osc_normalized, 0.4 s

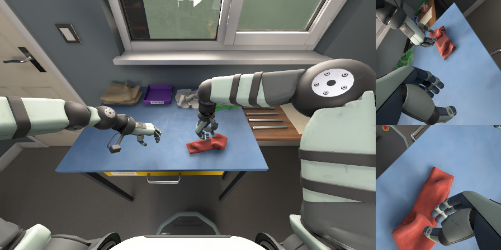R 459 -98 871, -11 -62 -78, 14 77 -63, 19, tips 13 23 105, 18 55 106, 3 54 105, -10 55 103. L 422 155 888, 1 -1 -100, -43 90 -1, 36, tips 13 -15 104, 18 -64 105, 3 -63 105, -11 -64 102. Base. Head 0 49. Camera 132 2 1328, 66 0 -75, 0 -100 0

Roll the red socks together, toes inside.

[-0.013, -0.060, 0.123, 0.286, -0.047, 0.083, 0.53, 0.000, 0.000, 0.000, 0.000, 0.000, 0.000, 0.000, 0.000, 0.000, 0.000, 0.000, 0.000, 0.000, -0.002, 0.000, 0.000, 0.000, 0.000, 0.12, 0.000, 0.000, 0.000, 0.000, 0.000, 0.000, 0.000, 0.000, 0.000, 0.000, 0.000, 0.000, 0.000, 0.000, 0.000, 0.000, 0.000]
